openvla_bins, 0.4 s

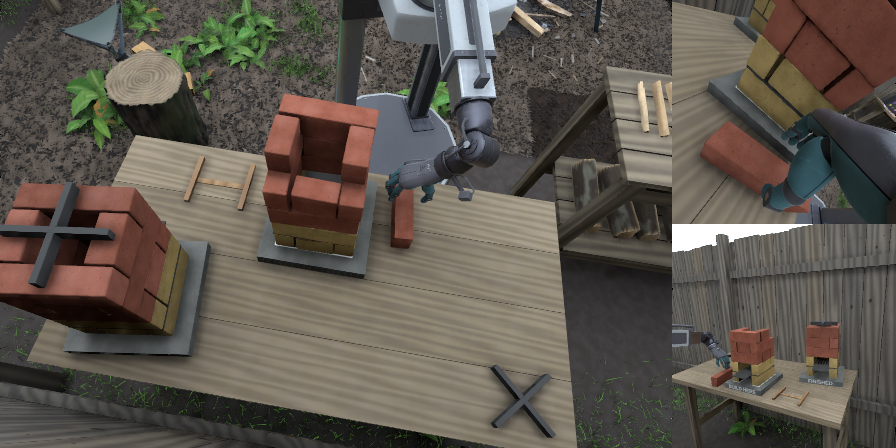R 184 -68 1025, -5 44 90, -99 -10 0, 69, tips 15 6 122, 21 89 123, 4 90 123, -12 90 119, -28 91 104. Base. Camera 990, 4 -44 -90

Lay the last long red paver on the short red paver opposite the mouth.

126 143 159 128 127 126 154 128 132 128 128 121 128 128 122 128 128 121 128 128 125 128 128 128 128
